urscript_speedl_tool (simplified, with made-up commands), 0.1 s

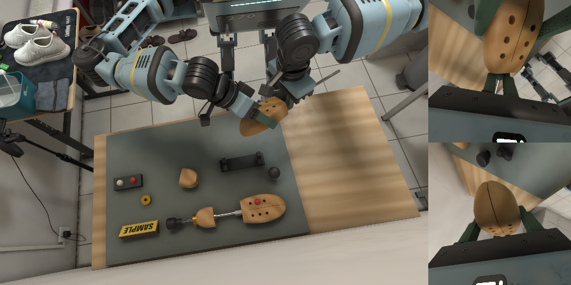R 65 605 293, 68 72 -13, -44 54 72, 77. L 130 605 334, 6 99 -11, -51 12 85, 15. Base. Camera 787, -10 93 35, 99 10 0

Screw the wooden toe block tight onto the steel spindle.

right: speedl(in_tool([0.000, 0.000, 0.000, 0.00, 0.00, 0.00]), a=5)
right: rq_move(99)
left: speedl(in_tool([0.000, -0.004, -0.003, 0.49, 0.02, 0.04]), a=5)
left: rq_move(255)
set_base([0.000, 0.000, 0.00])
